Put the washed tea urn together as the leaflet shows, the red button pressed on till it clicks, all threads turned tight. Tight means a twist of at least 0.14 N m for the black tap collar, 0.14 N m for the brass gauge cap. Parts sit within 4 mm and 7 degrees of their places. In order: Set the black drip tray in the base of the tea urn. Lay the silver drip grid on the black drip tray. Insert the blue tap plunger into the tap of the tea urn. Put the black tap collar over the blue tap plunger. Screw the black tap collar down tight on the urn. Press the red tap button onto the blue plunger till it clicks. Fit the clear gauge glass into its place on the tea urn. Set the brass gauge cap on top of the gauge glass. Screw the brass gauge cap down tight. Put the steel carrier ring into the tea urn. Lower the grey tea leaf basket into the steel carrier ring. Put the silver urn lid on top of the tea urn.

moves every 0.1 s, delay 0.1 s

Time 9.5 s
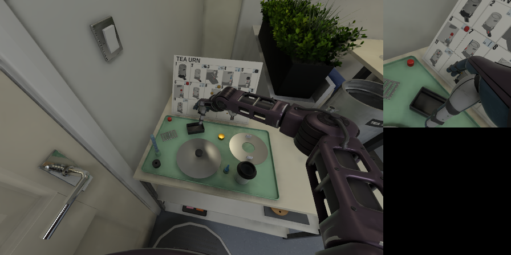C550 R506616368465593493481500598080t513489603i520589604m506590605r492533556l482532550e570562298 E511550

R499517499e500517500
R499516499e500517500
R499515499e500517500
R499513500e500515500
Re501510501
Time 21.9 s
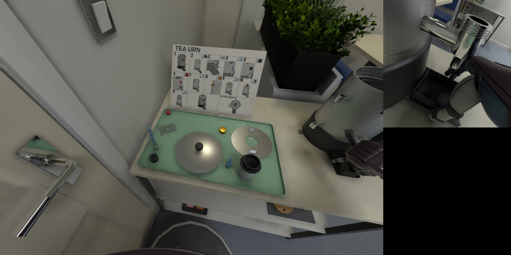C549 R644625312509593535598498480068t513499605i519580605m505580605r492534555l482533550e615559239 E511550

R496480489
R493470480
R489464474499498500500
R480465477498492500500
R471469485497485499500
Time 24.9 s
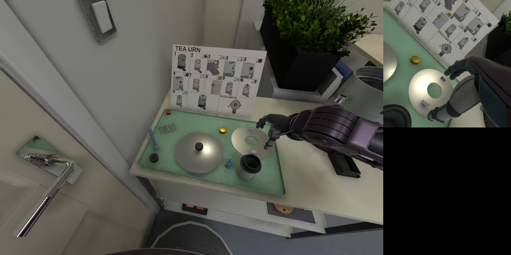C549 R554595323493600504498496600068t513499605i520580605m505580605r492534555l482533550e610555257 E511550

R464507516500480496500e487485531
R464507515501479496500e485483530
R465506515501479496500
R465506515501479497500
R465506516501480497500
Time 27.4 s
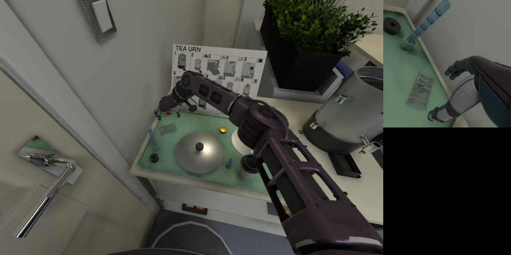C550 R473611360496598519401500483068t513499605i520580605m505580605r492534555l482533550e533564304 E511550

R497511500
hold
R500500500
hold
hold
Rt500512500i500488500m500488500
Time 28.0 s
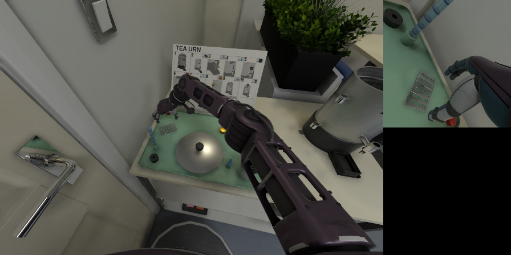C550 R472615361496598520402500481068t513499605i520580605m505580605r492534555l482533550e531566304 E511550

hold
Rt500511500i500489500m500488500
R500499499t500510500i500488500m500488500
Rt500510500i500488500m500488500
Rt500510500i500494500m500495500
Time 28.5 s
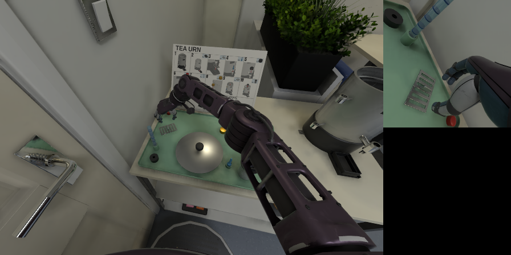C550 R472615361496598520402500482035t513514605i520562606m505562605r492534555l482533550e531566304 E511550

Rt500503500i500496500m500496500
Rt500504500
Rt500504499i499496499m500496499
Rt500501500i499499500m500499500
Rt500501500
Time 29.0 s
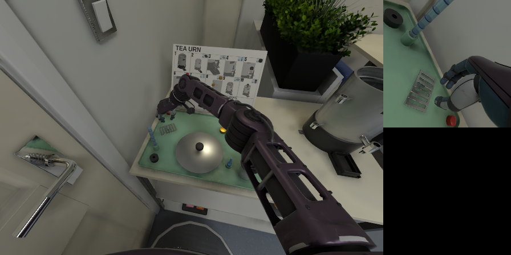C550 R472615361496598520402500482019t513523604i520555605m505555605r492534555l482533550e531566304 E511550

Ri500501500
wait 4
R500499498
hold
hold
hold
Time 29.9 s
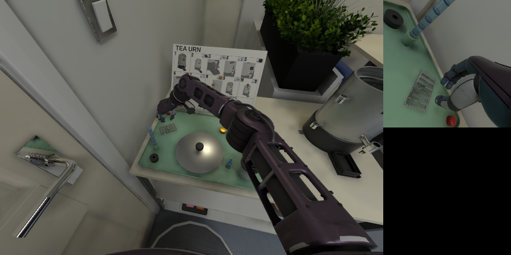C550 R472615361496598520402500482020t513523605i520556605m505555605r492534555l482533550e532566304 E511550

R498507496
R497515493
R497520492
R498520494501499500500e502508498
R499517496
R500513498
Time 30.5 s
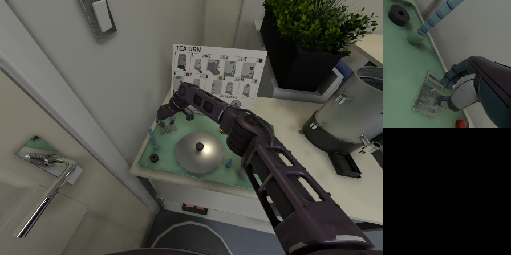C550 R471622358496598520402500481020t513523605i520556605m505555605r492534555l482533550e533570303 E511550

hold
hold
R499500499
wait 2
Rt500505500i500496500m500495500
hold
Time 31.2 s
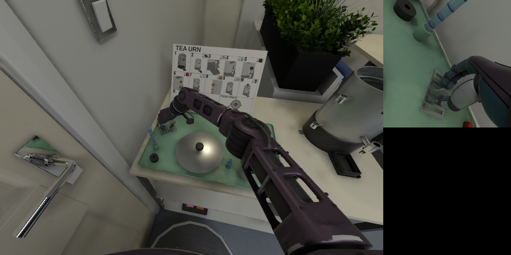C550 R471625358496598520402500481018t513524605i520555605m505554605r492534555l482533550e532571303 E511550

Rt500505500i500495500m500495500
Rt500505500i500495500m500495500
Rt500505500i500495500m500495500
Rt499505500i500495500m500495500
Rt499505500i500495500m500494500
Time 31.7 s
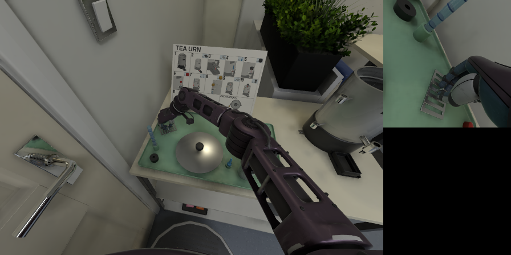C550 R471625358496598520402500481003t513531605i520547605m505547606r492534555l482533550e532571303 E511550

Rt500500499i500495500m500499500
Rt501505498i500499499m500497498
Rt501510496i499498498m499495496r500500498l500500498
Rt501514495i499497497m499494496
Ri499495498m499495498r500500497l501500498
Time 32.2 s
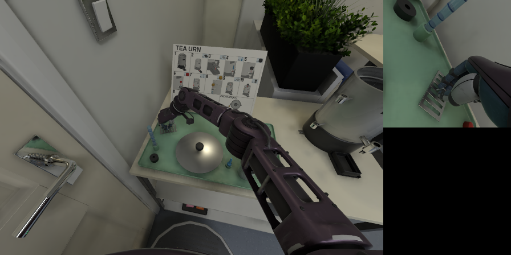C550 R471625358496598520402500481000t513533604i520545605m505545605r492534554l482533549e532571303 E511550

R500496499t501511496l501501498
R500492499m500495498r500500498
R500487499r500500498l500500498
R500485499
R499487499r500500498l500500498
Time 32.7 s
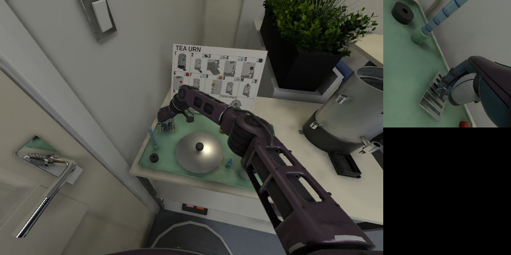C550 R471621358496598521402500481000t513534604i520545605m505545605r492534551l482534546e534569303 E511550

hold
Rr500500498l500501498
hold
R500499499
R501499499500501500500r500501499l500501499
R508496497499503500500
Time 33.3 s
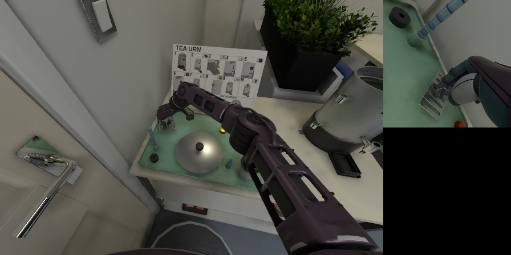C550 R471620358496598520402500481000t513534604i520545605m505545605r492534548l482535543e534568303 E511550

R518493493497507500500
R530489489495511500500
R538486486494514500500r499501499
R544484484493517500500e557485493
R548484483492518500500
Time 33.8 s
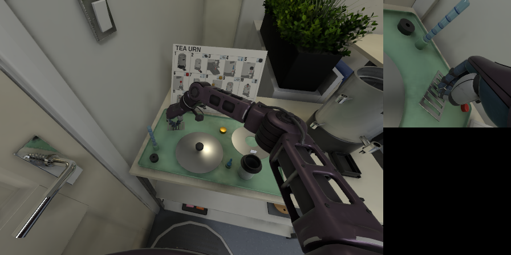C550 R486615353499599514400499501000t513534604i520545605m505545605r491535547l482535543e556565302 E511550

R550486482491519501500
R551488482491519501500
R551491482491519502500
R551494482491519502500e546492474
R551496482492519503500e544492471
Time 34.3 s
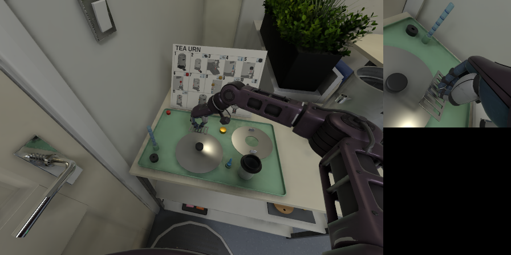C550 R508609344499600501405498530000t513534604i520545605m505545605r491535547l482536543e577561295 E511550

R550498482492519503500e541494468
R550500482492519503500e538497466
R551502482492519503500e534499465
R551503483493519504500e533499461
R551502482493519505500
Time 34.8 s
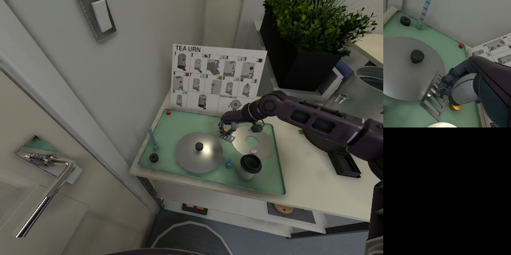C550 R536610335490599489421499562000t513534604i520545605m505545605r491535547l482536543e600558275 E511550

R551503482493519505500
R551502482494519505500
R550503482494519505500
R551503481494519506500
R550503482495518506500
